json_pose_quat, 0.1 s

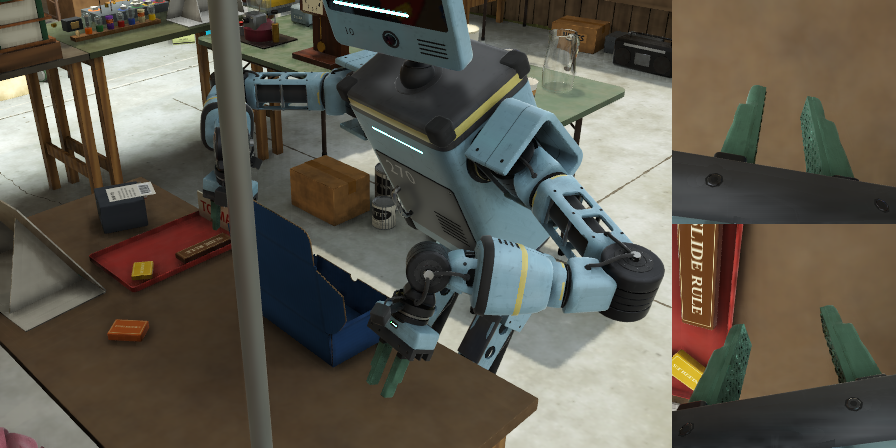R 447 -242 102, 7 -9 -99, -59 80 -12, 54. L 494 393 116, 42 0 -91, 0 -100 0, 28. Base. Camera 1093 1191 956, -48 -74 -48, -83 55 -2
{"right": {"position": [0.447, -0.242, 0.102], "rotation": [0.018, -0.313, 0.948, -0.056], "gripper": 0.054}, "left": {"position": [0.494, 0.393, 0.116], "rotation": [0.001, 0.976, 0.002, 0.216], "gripper": 0.028}, "base": [0.000, 0.000, 0.000]}

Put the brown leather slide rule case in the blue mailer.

{"right": {"position": [0.461, -0.304, 0.101], "rotation": [0.007, -0.178, 0.984, -0.023]}, "left": {"position": [0.494, 0.393, 0.115], "rotation": [0.000, 0.976, 0.002, 0.216]}}
